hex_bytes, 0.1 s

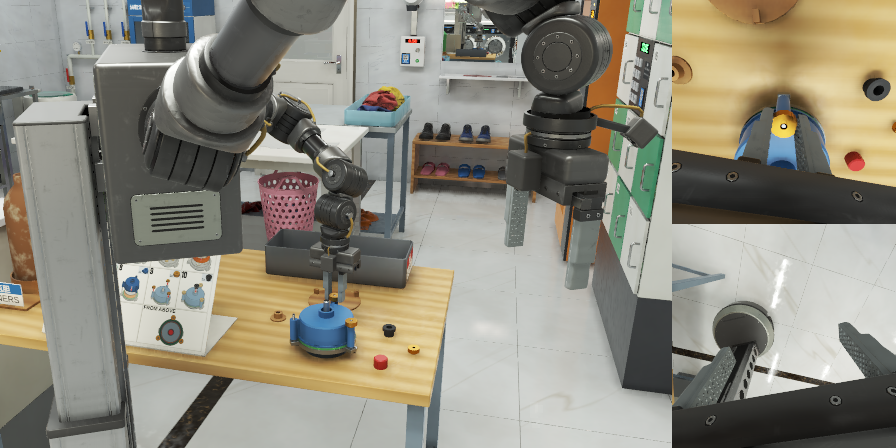R 223 259 649, 0 100 0, 26 0 -96, 110. L 2 668 1406, 0 100 0, 90 0 -43, 23. Base. Camera 765, 0 33 94, 100 -1 0

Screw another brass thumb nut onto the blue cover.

800800800800800800000802804801801800AB3D6B800800800
